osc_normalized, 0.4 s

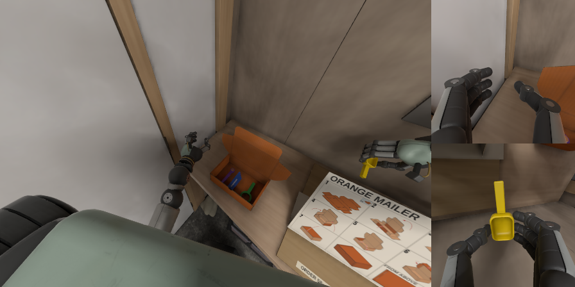R 555 -451 286, 38 26 -89, 23 90 37, 35, tips 0 -28 145, 23 25 146, 0 25 147, -23 25 147. L 558 214 197, 98 1 -19, 0 -100 -6, 39, tips 0 29 145, 23 -28 147, 0 -28 147, -23 -28 147. Base. Camera 128 17 719, 62 17 -77, 26 -97 0

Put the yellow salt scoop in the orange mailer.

[-0.023, 0.498, 0.317, 0.102, -0.080, -0.080, 0.68, 0.000, 0.000, 0.000, 0.000, 0.000, 0.000, 0.000, 0.000, 0.000, 0.000, 0.000, 0.000, 0.000, 0.000, 0.000, 0.000, 0.000, 0.000, 0.37, 0.000, 0.000, 0.000, 0.000, 0.000, 0.000, 0.000, 0.000, 0.000, 0.000, 0.000, 0.000, 0.000, 0.000, 0.000]
